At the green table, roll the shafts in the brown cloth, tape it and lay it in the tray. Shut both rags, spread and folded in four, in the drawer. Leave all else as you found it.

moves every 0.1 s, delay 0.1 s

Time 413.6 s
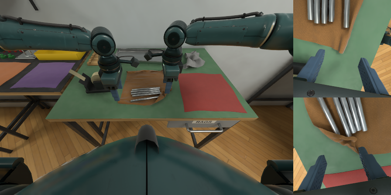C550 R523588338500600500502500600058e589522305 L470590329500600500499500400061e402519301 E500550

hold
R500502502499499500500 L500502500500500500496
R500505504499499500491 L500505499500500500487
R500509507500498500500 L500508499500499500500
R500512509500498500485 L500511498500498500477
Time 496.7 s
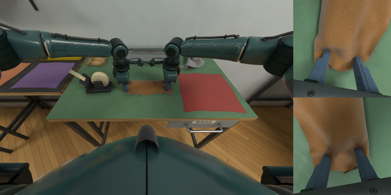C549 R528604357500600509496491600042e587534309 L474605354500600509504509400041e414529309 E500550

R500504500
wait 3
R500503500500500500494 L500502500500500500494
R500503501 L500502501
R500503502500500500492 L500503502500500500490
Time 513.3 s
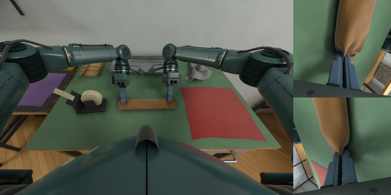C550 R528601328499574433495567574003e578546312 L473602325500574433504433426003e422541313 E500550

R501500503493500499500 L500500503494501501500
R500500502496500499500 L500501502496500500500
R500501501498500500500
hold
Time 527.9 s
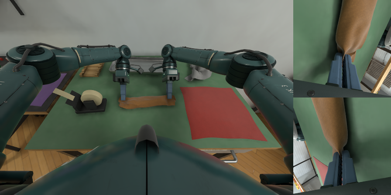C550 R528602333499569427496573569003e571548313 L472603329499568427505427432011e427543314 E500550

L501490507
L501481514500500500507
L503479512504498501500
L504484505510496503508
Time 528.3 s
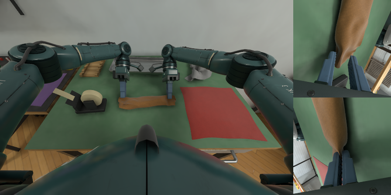C550 R528602332499569427496573569003e571547313 L473597333499569427505427431026e429541314 E500550

L503489500514494504500
L503490498516493505508e478476493
L503491496516492505500e479476492
L504492495516492505507e481478491
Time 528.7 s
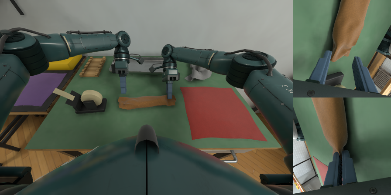C550 R528602332499569427496573569003e571548313 L474592333500583444516444419042e421531312 E500550

L504493496516492505500e486479492
L505493496515492504504
L506494494512490504500
L507496493509487504503
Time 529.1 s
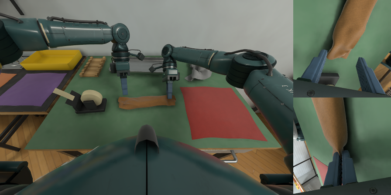C550 R528602333499569427496573569003e571548313 L476589331500593464530466411054e415523309 E500550

L508497492508484503500
L510498492507483503503
L510499491507483503500
L510499491507484503503e501487496
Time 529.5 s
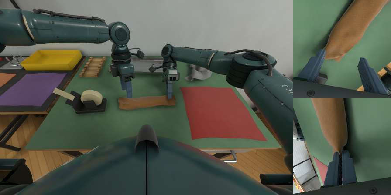C550 R528602332499569427496573569003e571548313 L480588328502597476552478417060e414519307 E500550

L509499491507484502500e503485496
L510499492507484502503
L510499491507483503500
L509500491507483503503
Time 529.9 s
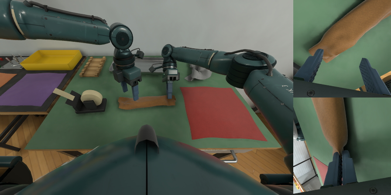C550 R528602333499569427496573569003e571548313 L484588324503599487571489431066e415512305 E500550

L509499492507484502500
L508499492506485502500
L507499493505488502500
L504499496503492502500
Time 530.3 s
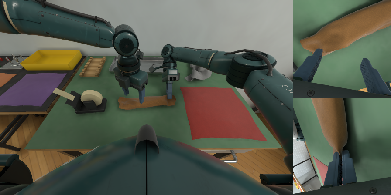C550 R528602332499569427496573569003e571548313 L488587320501600498586498449069e419508304 E500550

L502500498501496501500
hold
hold
L503500500
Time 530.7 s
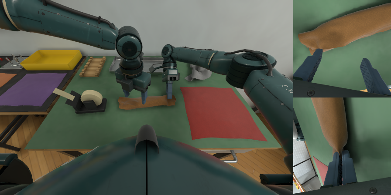C550 R528602332499569427496573569003e571548313 L489587319500600500588500453069e420507304 E500550

L507500500
L513499500
L518499500501500500500e517496503
L520500501e519498504
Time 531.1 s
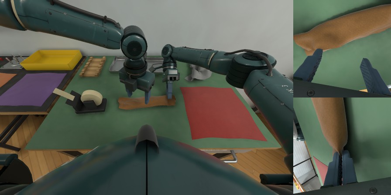C550 R528602332499569427496573569003e571548313 L494587319500600500588500453069e425506305 E500550

L519500501e517499504
L514500500
L509499500
L504500500
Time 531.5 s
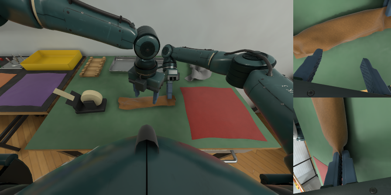C550 R528602332499569427496573569003e571548313 L500587320500600500588500453069e431506307 E500550

L502500500
hold
hold
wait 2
L494496500500498499500
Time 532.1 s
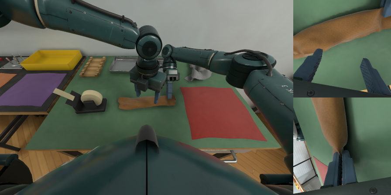C550 R528602332499569427496573569003e571548313 L501587320500600500588500453069e431506307 E500550

L488490499500495497493
L478482499499493495500
L470475498499490493490
L466471498499488492500e451492475
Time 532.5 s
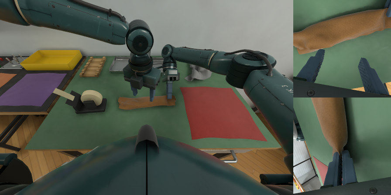C550 R528602332499569427496573569003e571548313 L494581319505600500592495461057e418504302 E500550

L464470498499488492495
L461473499498489492500
L458478499498490491497
L456484499498492491500
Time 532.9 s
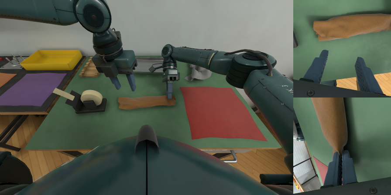C550 R528602332499569427496573569003e571548313 L478569319518598500596482477046e396506289 E500550

L455488499498494491497e455520463
L454490500498495490500e460523461
L454491500498495490497e465526461
L454492501498494490500e471527462
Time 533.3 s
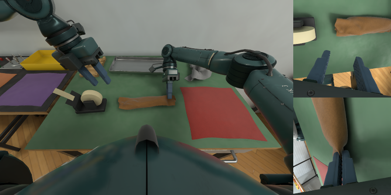C550 R528602332499569427496573569003e571548313 L458564319533594500594467487040e377516272 E500550

L454492501498494490497
L454491500498495490500
L455491500498495491500
L456491501498495491500
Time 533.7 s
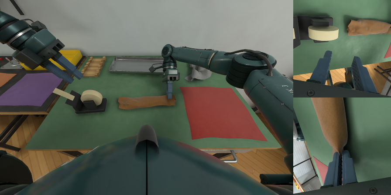C550 R528602332499569427496573569003e571547313 L438560319547588501588453496037e368528257 E500550

L459492501498495491497
L469494500498496494500
L480496500499498496500
L491498501
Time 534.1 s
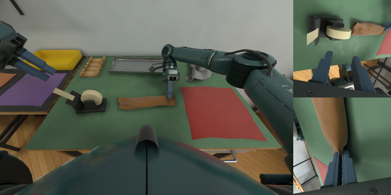C550 R528602332499569427496573569003e571547313 L422557319557582502582443503034e366533250 E500550

L497500501500499500500
hold
hold
hold
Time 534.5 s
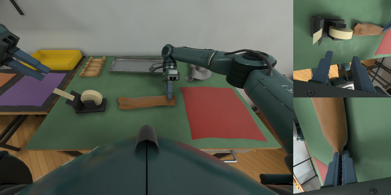C550 R528602332499569427496573569003e571547313 L421556319558582503582442504034e366534250 E500550

L498503500
L494507500500499499495
L488514500
L484519500500498498492
L483522500500498498500
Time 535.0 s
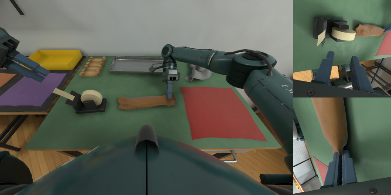C550 R528602332499569427496573569003e571547313 L417561319559581503581441505026e366536247 E500550

L483521500500498498500
L486516500500498499500
L491510500
L496505500
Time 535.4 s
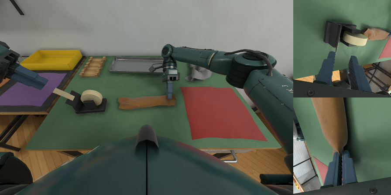C550 R528602332499569427496573569003e571547313 L411569319560580505579439507026e365539244 E500550

hold
L500500500
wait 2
L501501501
L503503501500500500497
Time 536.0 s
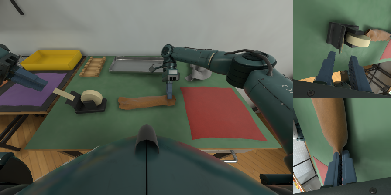C550 R528602332499569427496573569003e571547313 L410569319560580505579439507026e365539244 E500550

L505507502
L506510503500500500495
L507511502
L508511501500500500497
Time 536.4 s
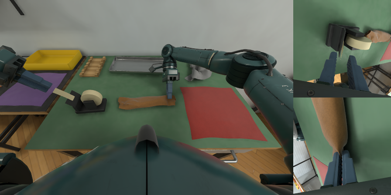C550 R528602332499569427496573569003e571547313 L413573320560580505579439507020e365539244 E500550

L508510501
L507510501
L505508501
L503505501
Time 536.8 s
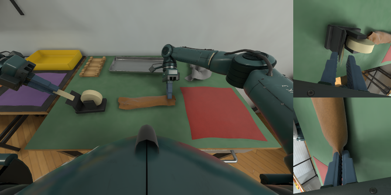C550 R528602332499569427496573569003e571547313 L415577320560580505579440507017e365539245 E500550

L502502501
L501500500
hold
hold
hold
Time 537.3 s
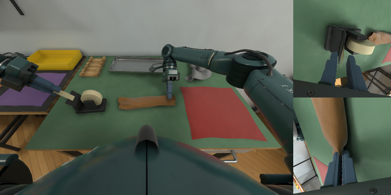C550 R528602332499569427496573569003e571547313 L416578321560580505579439507017e365539245 E500550

L500500500500500500483
hold
hold
hold
hold
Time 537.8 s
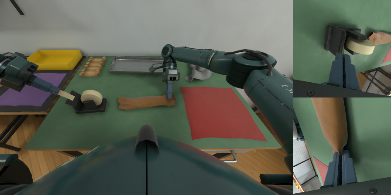C550 R528602332499569427496573569003e571547313 L416578321560580505579439507001e365539245 E500550

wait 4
L500500500500500502500
L501499500500500505500
L502499501499500507500
L503499501499499509500
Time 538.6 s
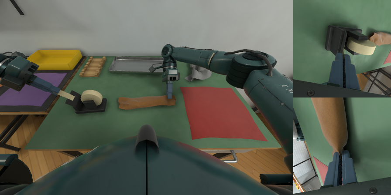C550 R528602332499569427496573569003e571547313 L416578321556582505582443507001e365538246 E500550

L503499500499499510500
L503498500499500510500
L502498500499500510500
L502498500499500510500e503490509
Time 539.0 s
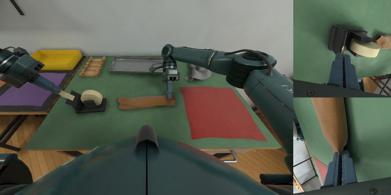C550 R528602332499569427496573569003e571547313 L417577321544590504589456508001e366536250 E500550

L503499500499500510500
L503499501499500510500
L503499501499500510500
L503499500499500509500
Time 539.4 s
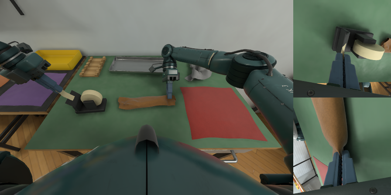C550 R528602332499569427496573569003e571547313 L419577321530595503595470509001e367532254 E500550

L503499500499500509500
L503499500499500510500
L503498500499500510500
L503498501499500510500
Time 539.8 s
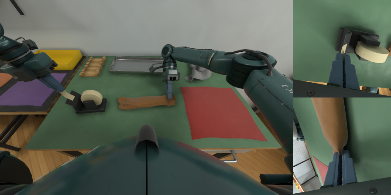C550 R528602332499569427496573569003e571547313 L420576321516599502598484509001e369528259 E500550

L503498501499500510500
L503498500499500509500
L503498500499500509500
L503497500499500509500
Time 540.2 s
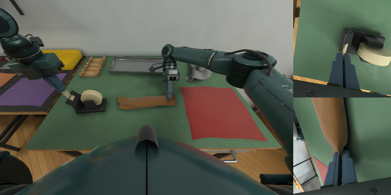C550 R528602332499569427496573569003e571547313 L421576321503600500600497510001e372524265 E500550

L503497500499500509500
L503497501500500509500e508487511
L502498500500500507500
L502498500499500504500
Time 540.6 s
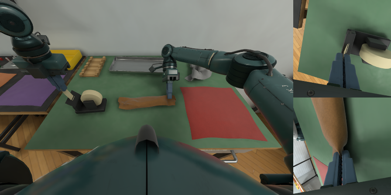C550 R528602332499569427496573569003e571547313 L422575321489599499599511509001e375519269 E500550

hold
hold
hold
hold
hold
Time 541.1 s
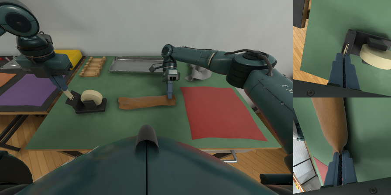C550 R528602332499569427496573569003e571547313 L423575321487599498599513509001e375519270 E500550

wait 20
L501498500500500501500
L503498500500500502500
L504498500500500503500
L505498500
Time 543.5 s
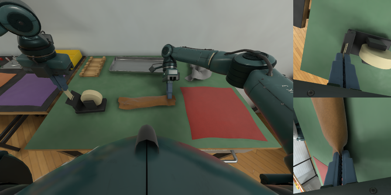C550 R528602332499569427496573569003e571547313 L424574321485599498598515509001e376518272 E500550

L505497500500500502500
L504497500500500502500
L504497500
L503496500
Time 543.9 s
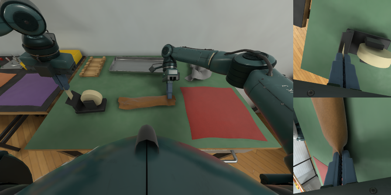C550 R528602332499569427496573569003e571547313 L426573321483599498598517509001e378516273 E500550

L503495500
L503495500
L503495500
L502495500
